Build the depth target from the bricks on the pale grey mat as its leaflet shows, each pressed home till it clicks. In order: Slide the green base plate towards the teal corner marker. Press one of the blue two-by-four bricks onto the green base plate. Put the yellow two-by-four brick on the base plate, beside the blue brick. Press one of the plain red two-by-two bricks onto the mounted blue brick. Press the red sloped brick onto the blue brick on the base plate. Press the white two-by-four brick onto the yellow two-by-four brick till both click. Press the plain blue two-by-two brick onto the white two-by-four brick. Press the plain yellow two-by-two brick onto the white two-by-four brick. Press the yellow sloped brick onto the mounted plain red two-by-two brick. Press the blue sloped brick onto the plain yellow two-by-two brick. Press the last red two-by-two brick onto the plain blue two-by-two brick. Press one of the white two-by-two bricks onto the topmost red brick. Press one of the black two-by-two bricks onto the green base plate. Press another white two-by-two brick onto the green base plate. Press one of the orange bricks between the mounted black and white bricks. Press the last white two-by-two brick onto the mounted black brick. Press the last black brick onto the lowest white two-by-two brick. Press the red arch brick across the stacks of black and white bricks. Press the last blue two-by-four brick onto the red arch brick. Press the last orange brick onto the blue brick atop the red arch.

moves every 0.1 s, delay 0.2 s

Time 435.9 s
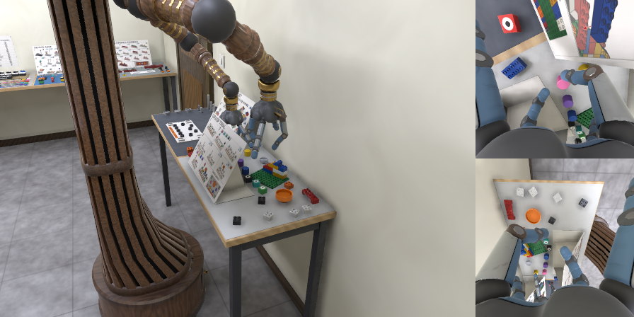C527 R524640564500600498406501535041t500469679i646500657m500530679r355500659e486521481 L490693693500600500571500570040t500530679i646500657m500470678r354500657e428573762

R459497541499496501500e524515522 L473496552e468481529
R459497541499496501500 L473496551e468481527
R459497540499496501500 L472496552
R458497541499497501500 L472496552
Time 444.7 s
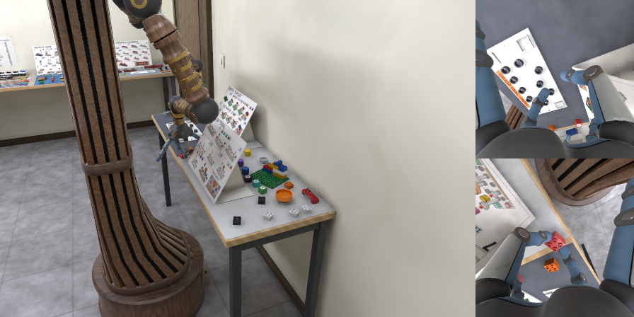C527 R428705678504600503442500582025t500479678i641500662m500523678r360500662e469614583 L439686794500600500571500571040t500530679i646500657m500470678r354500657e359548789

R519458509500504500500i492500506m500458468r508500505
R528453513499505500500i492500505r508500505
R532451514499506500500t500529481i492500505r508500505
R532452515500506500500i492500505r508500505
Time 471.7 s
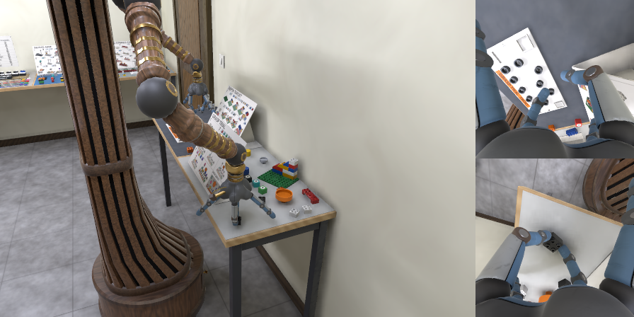C527 R499709536500600500506500600028t500477680i646500657m500524681r354500657e446569478 L439685794500600500571500571040t500530679i646500657m500470678r354500657e359548789

R501471503500501500500t500531478i492500506m500457466r508500506e506481492
R501463506500503500500t500531479i492500506m499457467r508500506e516471490
R505457516500509501500i492500506r508500506e515477493
R509454526500514501500i492500505r508500505e507491498
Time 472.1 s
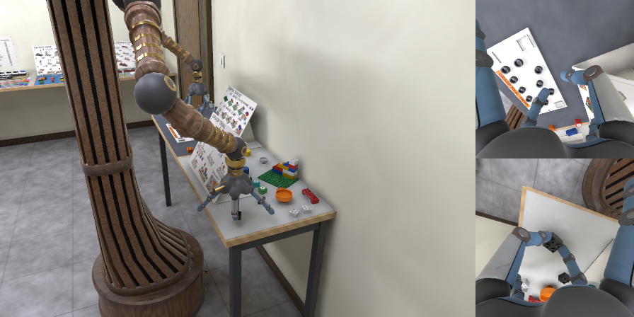C527 R499699537501600500508500600024t500478678i639500663m501522678r362500664e449560474 L439685794500600500571500571040t500530679i646500657m500470678r354500657e359548789

R511453532500517500500i492500505r508500505e504500501
R512454534500519500500i492500505r508500505
R511455534500519500500i493500504r508500505
R511455535501519500500i493500504r509500505
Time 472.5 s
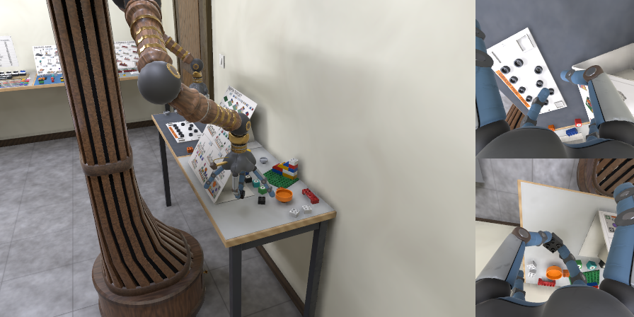C527 R503679549500600500530500595024t500478678i630500669m500522678r371500670e451559474 L439686794500600500571500571040t500530679i646500657m500470678r354500657e359548789

R512455535501519500500i493500504r508500504
R512455534500519501500
R512455534500519501500i495500503r504500502
R512456535500519500500i495500503
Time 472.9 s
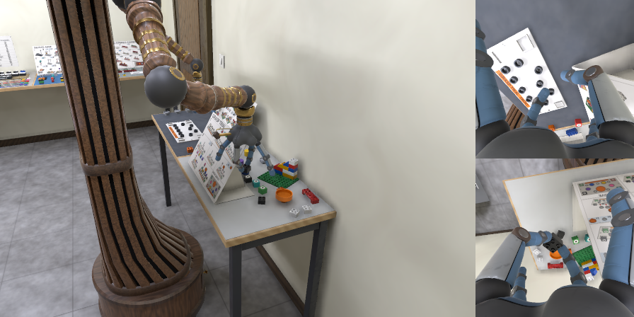C527 R509658564500600500556500583024t500478678i622500674m500522678r381500676e457563478 L439685794500600500571500571040t500530679i646500657m500470678r354500657e359548789

R513460537500518500500
R515469540500517500500
R516495542500511500500
R517522543500505500500
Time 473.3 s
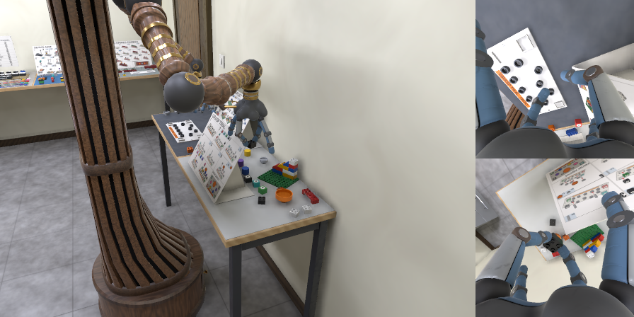C527 R515640580500600500577500563024t500478678i617500677m500522678r384500677e470570489 L439686794500600500571500571040t500530679i646500657m500470678r354500657e359548789

R518535542
R517538540
R514541538501499499500e520518537
R511543537501497499500
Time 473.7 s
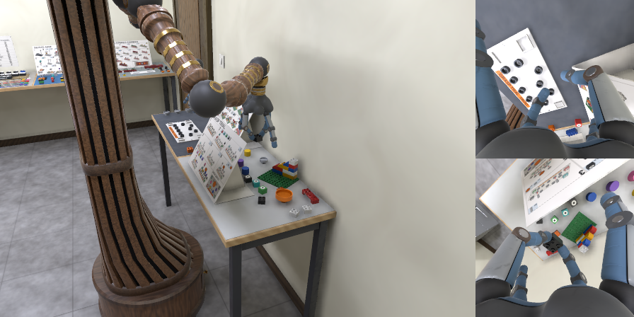C527 R523649599499600499582501557024t500478678i616500677m500522678r384500677e482580506 L439686794500600500571500571040t500530679i646500657m500470678r354500657e359548789

R508545535501494499500
R506547532501492499500
R505549531501491499500
R505549529501492498500
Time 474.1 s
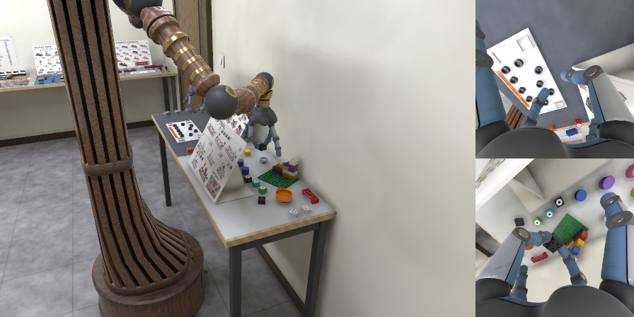C527 R528669615499600499578502562024t500478678i616500677m500522678r384500677e489587522 L439686794500600500571500571040t500530679i646500657m500470678r354500657e359548789

R502547519501493498500e497518528
R499544508501493499500
R498538501
R499531497501498499500
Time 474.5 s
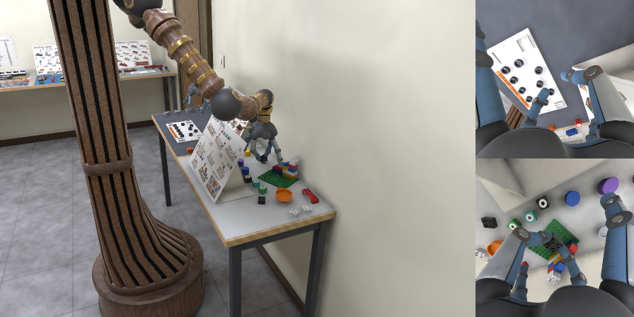C527 R530692626499600499569501572024t500478678i616500677m500522678r384500677e489594534 L439686794500600500571500571040t500530679i646500657m500470678r354500657e359548789

R499523497m501457467
R499515498
R499509499
R499505500
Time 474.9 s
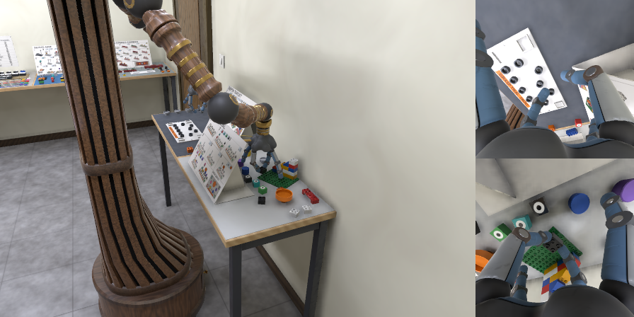C527 R530703625499600500568501573024t500478678i616500677m500522678r384500677e487597537 L439686794500600500571500571040t500530679i646500657m500470678r354500657e359548789

hold
hold
hold
R500501498
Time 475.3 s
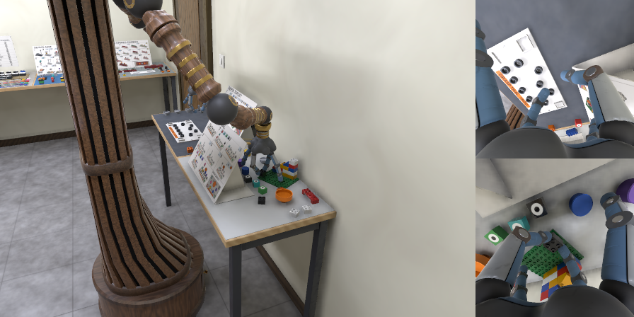C527 R529705626500600500568500573024t500478678i616500677m501522678r384500677e486597538 L439686794500600500571500571040t500530679i646500657m500470678r354500657e359548789

R500502498500501500500
R499502498
R499503499
R500503499
R500502499
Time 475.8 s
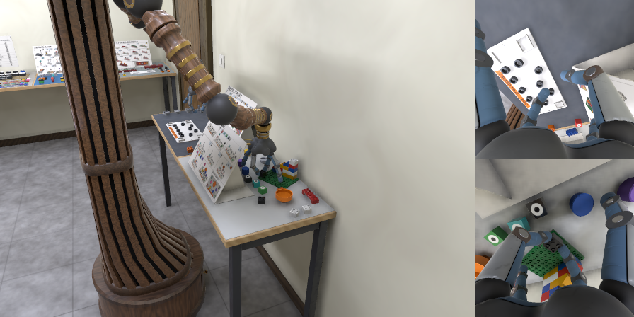C527 R529706625500600500569500573024t500478678i616500677m501522678r384500677e486598538 L439686794500600500571500571040t500530679i646500657m500470678r354500657e359548789

R500502498
R499502498
hold
hold
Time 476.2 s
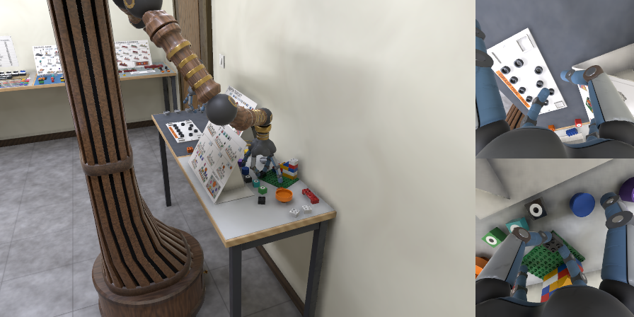C527 R530707625500600500569501573024t500478678i616500677m501522678r384500677e486598539 L439686794500600500571500571040t500530679i646500657m500470678r354500657e359548789

R500501499
R500502499
R500504499
R500507498
R500509498
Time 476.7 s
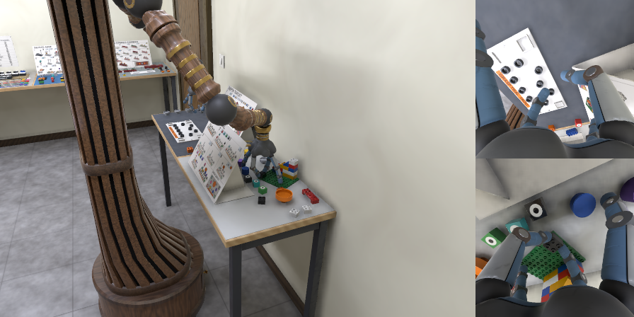C527 R530707625500600500569501573024t500478678i616500677m501522678r384500677e486598539 L439686794500600500571500571040t500530679i646500657m500470678r354500657e359548789

R500510499
R499510499
R499510498
hold
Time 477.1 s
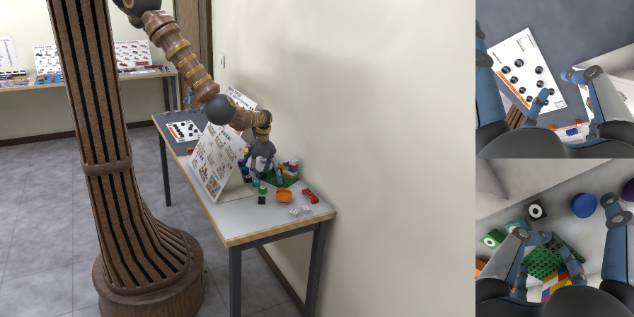C527 R530708625500600500569500573024t500478678i616500677m501522678r384500677e486599540 L438686794500600500571500571040t500530679i646500657m500470678r354500657e359548789

hold
R500507499
R499504499t500523486m499466478
R499502499t500508496m500487494
R500501499t500499500m501500500
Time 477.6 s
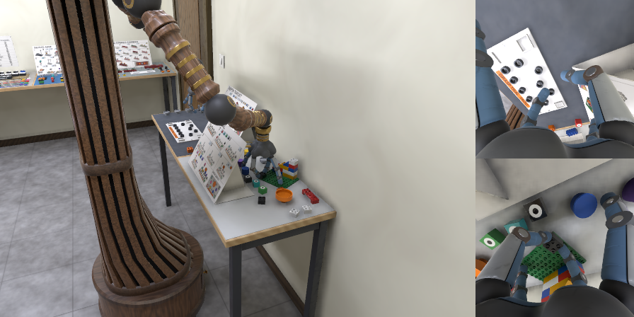C527 R530708625500600499569501573024t500478678i616500677m501522678r384500677e486599539 L439686794500600500571500571040t500530679i646500657m500470678r354500657e359548789

Rt500499500m500501500e502498501
Rt500499500m500502500
R499501498t500499499m500502500
R499500498t500496499i505500497m500506500r495500497
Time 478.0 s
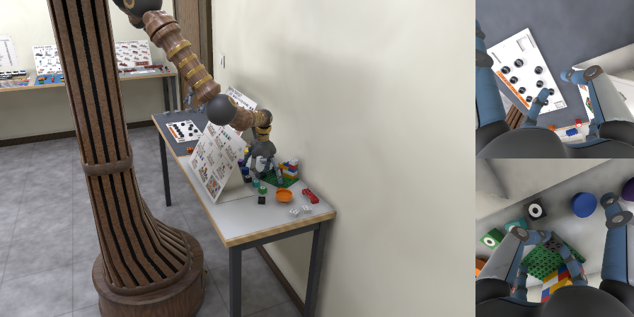C527 R530708625500600500569500573029t500475679i616500677m501523678r384500677e486598539 L439686794500600500571500571040t500530679i646500657m500470678r354500657e359548789

R499493498t500495500i516500491m499507501r483500491
R500484497i517500490m499507501r483500490
R503478490501500500500t500498501i517500490m499503501r484500490
R507476480501499501500i513500491r485500489
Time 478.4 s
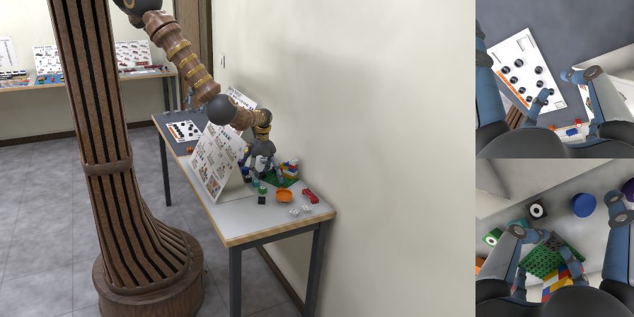C527 R530704624500600500569500573041t500470678i630500669m500531679r369500669e486598537 L439686794500600500571500571040t500530679i646500657m500470678r354500657e359548789

R512480466501498501500i511500492r487500490e503484473
R517486455501497501500i509500493e501482469
R518493450501497502500e498484471
R518497450502497502500e497486474
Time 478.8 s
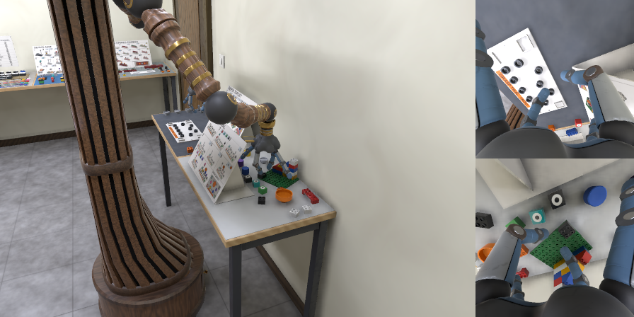C527 R535696611499600501567500575041t500470679i643500660m500531679r356500659e486591525 L439686794500600500571500571040t500530679i646500657m500470678r354500657e359548789

R518499450501498502500r499500499
R519500449501498502500
R518501449501497502500
R518501449501497502500
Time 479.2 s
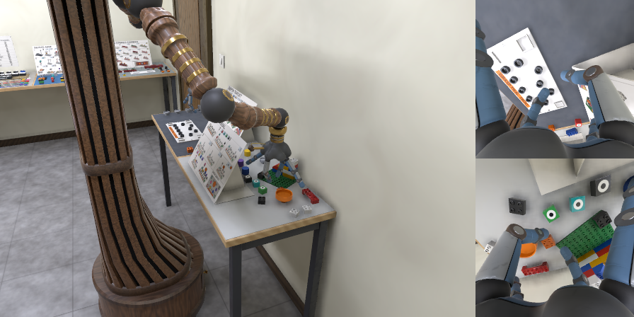C527 R544696586496600503563500578041t500470679i646500658m500531679r354500658e483585513 L439686794500600500571500571040t500530679i646500657m500470678r354500657e359548789

R518502450501497502500e500488487
R519502451501498501500e502488489
R517502454501498501500e501491492
R515503459501498501500e502494496
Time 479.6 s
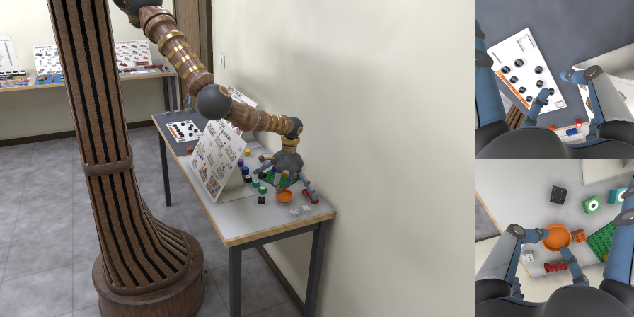C527 R552697567493600505560500580041t500470679i646500658m500531679r354500657e482580506 L439685794500600500571500571040t500530679i646500657m500470678r354500657e359548789

R512504467501498501500
R508505474
R505506483
R503505490
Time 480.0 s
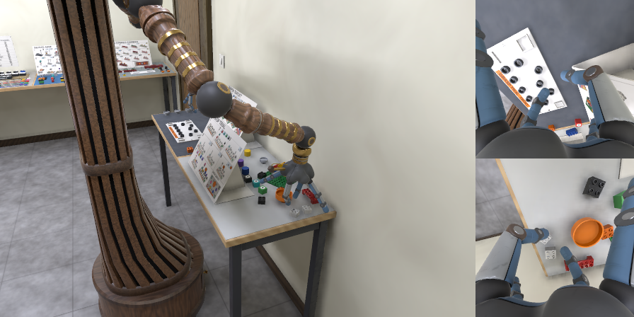C527 R557699552491599506557500582041t500470679i646500658m500531679r354500657e482578505 L439685794500600500571500571040t500530679i646500657m500470678r354500657e359548789

R501503496500499500500
hold
hold
hold
